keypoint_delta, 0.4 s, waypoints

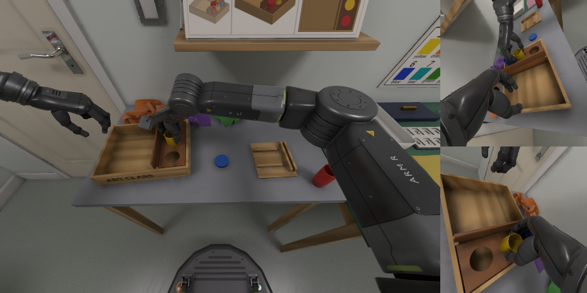R -166 392 350, -2 100 -2, -76 0 65, 36, tips 15 19 124, 24 70 125, 6 71 125, -10 42 56, -22 42 51. L -371 328 316, 0 100 0, -91 0 -42, 35, tips 15 -22 124, 24 -71 125, 6 -72 125, -10 -40 66, -22 -39 59. Base. Head 0 42. Camera 469, 0 79 62, 100 0 0

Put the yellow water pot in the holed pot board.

R500505500489499509511499490t501515498i499493499m500493498r500500500l501500500 L500500500496500498504500502t500501500r500500500l500500500 B500500500
